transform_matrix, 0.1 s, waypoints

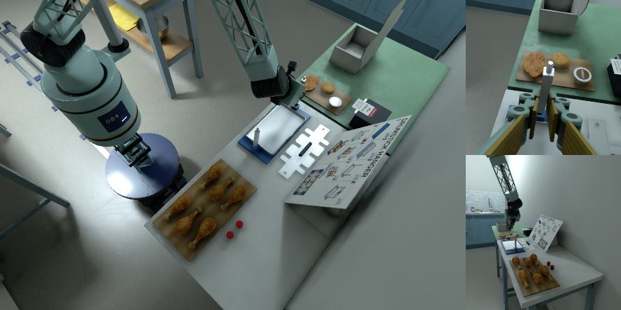R 695 546 148, -1 70 -72, 100 1 0, 13. Base. Camera 982 -158 956, -32 35 -88, 74 67 -1
matrix: -0.010 1.000 -0.006 0.695 0.718 0.011 0.696 0.546 0.696 0.002 -0.718 0.148; gripper: 0.013
base: 0.000 0.000 0.000

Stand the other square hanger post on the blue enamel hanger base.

matrix: -0.013 1.000 -0.007 0.693 0.711 0.014 0.703 0.551 0.703 0.004 -0.712 0.140; gripper: 0.000
